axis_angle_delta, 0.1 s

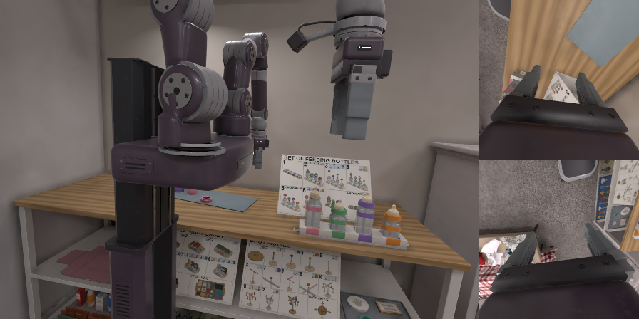R 330 -247 440, 0 0 -100, 0 100 0, 94. L 124 460 236, 2 0 -100, -24 97 -1, 70. Base. Camera 239 -675 455, -17 97 -17, 98 18 5

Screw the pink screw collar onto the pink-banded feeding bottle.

right position: 0.0 0.0 0.0; rotation: -0.88 -0.48 0.03 0.1
left position: -5.3 1.9 -1.3; rotation: -0.01 0.07 1.00 17.6
base: 0.0 0.0 0.0
